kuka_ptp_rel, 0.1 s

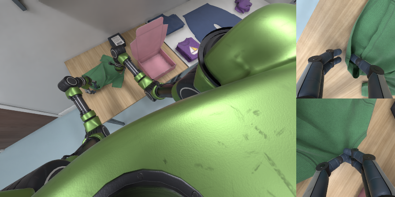R joints -9 21 86 20 -109 56, 626 -131 818, 39 -16 -91, 63 -67 39, 0, tips 0 0 143, 12 3 145, -12 2 145. L joints -2 13 97 30 -83 133, 584 149 826, 0 0 -100, 60 -80 0, 20, tips 0 19 145, 12 -18 147, -12 -17 147. Torso joints 583. Base. Camera 77 -29 1560, 26 -18 -95, -56 -83 0

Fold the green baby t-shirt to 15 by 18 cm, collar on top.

L: PTP_REL {A1 -0.17, A2 0.16, A3 -0.16, A4 -0.07, A5 0.08, A6 0.13}
L: GRIP(9.8)
L: SET_thumb({thumb_x 0.0, thumb_y -1.4, thumb_z 0.0})
L: SET_index({index_x 0.0, index_y 1.3, index_z 0.0})
L: SET_middle({middle_x 0.0, middle_y 1.6, middle_z 0.0})
